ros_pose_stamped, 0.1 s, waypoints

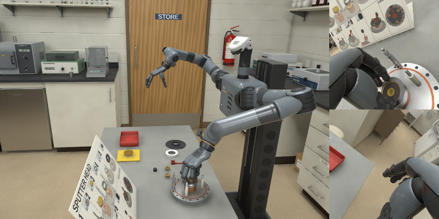R 521 -273 290, 0 -1 -100, 100 0 0, 96, tips 17 -13 122, 29 106 123, 6 107 125, -18 107 121. L 428 470 75, 1 0 -100, -86 -50 0, 30, tips 17 -23 124, 26 -70 125, 6 -70 124, -13 -40 67. Base. Camera 636 1342 681, -10 -94 -33, -99 10 2
right_pose: {position: {x: 0.5207, y: -0.2725, z: 0.2904}, orientation: {x: 0.707, y: 0.708, z: -0.001, w: 0.004}}
right_gripper: {position: 0.0960}
right_thumb: {thumb_x: 0.0168, thumb_y: -0.0127, thumb_z: 0.1219}
right_index: {index_x: 0.0291, index_y: 0.1060, index_z: 0.1235}
right_middle: {middle_x: 0.0056, middle_y: 0.1070, middle_z: 0.1246}
right_ring: {ring_x: -0.0180, ring_y: 0.1068, ring_z: 0.1211}
left_pose: {position: {x: 0.4280, y: 0.4704, z: 0.0753}, orientation: {x: -0.867, y: 0.498, z: -0.004, w: 0.000}}
left_gripper: {position: 0.0303}
left_thumb: {thumb_x: 0.0166, thumb_y: -0.0232, thumb_z: 0.1235}
left_index: {index_x: 0.0257, index_y: -0.0703, index_z: 0.1246}
left_middle: {middle_x: 0.0056, middle_y: -0.0698, middle_z: 0.1245}
left_ring: {ring_x: -0.0131, ring_y: -0.0401, ring_z: 0.0667}
base: {forward: 0.0000, left: 0.0000, turn_left: 0.000}

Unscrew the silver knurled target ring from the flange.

right_pose: {position: {x: 0.5207, y: -0.2720, z: 0.2906}, orientation: {x: 0.707, y: 0.707, z: 0.000, w: 0.000}}
left_pose: {position: {x: 0.4273, y: 0.4699, z: 0.0676}, orientation: {x: -0.895, y: 0.447, z: -0.007, w: -0.002}}
left_gripper: {position: 0.0300}
left_thumb: {thumb_x: 0.0172, thumb_y: -0.0239, thumb_z: 0.1233}
left_index: {index_x: 0.0256, index_y: -0.0699, index_z: 0.1247}
left_middle: {middle_x: 0.0056, middle_y: -0.0695, middle_z: 0.1244}
left_ring: {ring_x: -0.0131, ring_y: -0.0402, ring_z: 0.0673}
base: {forward: 0.0000, left: 0.0000, turn_left: -0.001}
